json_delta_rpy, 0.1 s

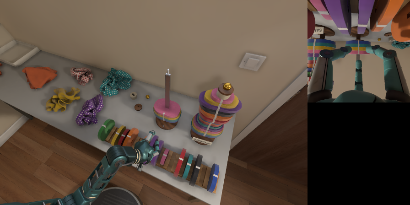R 500 -225 964, 80 -8 -59, 37 85 39, 43, tips 0 -30 152, 26 15 152, -25 15 153. Base. Camera 246 -358 1692, 53 22 -82, 30 -95 -6

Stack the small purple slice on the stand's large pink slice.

{"arm": {"position": {"x": -13.7, "y": -1.3, "z": -4.5}, "rotation": {"roll": -1.6, "pitch": 2.7, "yaw": 2.5}}}
